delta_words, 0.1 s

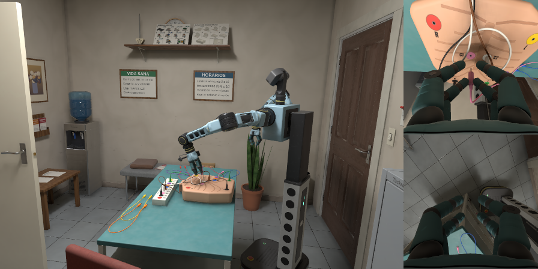R 481 502 2212, 8 99 7, 78 -2 -62, 24, tips 18 -20 131, 19 20 131, -19 20 131, -19 -20 131. L -7 535 1546, 39 92 -2, 7 0 100, 17, tips 19 17 131, 19 -17 131, -19 -11 131, -19 12 131. Base. Camera 693, 0 19 98, 100 -2 0

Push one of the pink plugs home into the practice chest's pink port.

R right 1 close 1i500500500m500500500r500500500 L right 2 down 29 near 1 tipright 3 open 1t500500500i500500500m500513495r500486494 B500500500
